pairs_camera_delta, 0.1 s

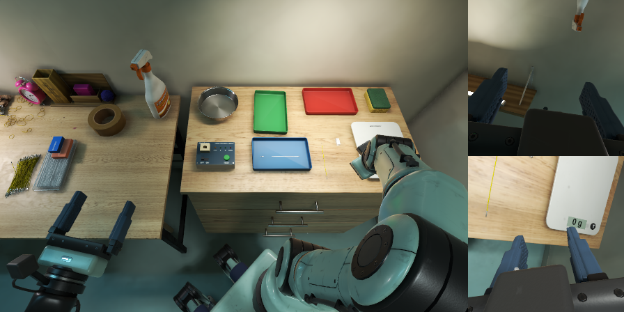R 362 20 651, 35 10 93, 80 -55 -23, 52. L -257 94 475, 19 -82 53, -98 -18 7, 94. Camera 714, 0 -48 -88

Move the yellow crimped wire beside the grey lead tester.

R: position x=-44 y=+21 z=+32 rotation rx=-0.5 ry=-8.7 rz=+23.6 | L: position x=+0 y=+0 z=+0
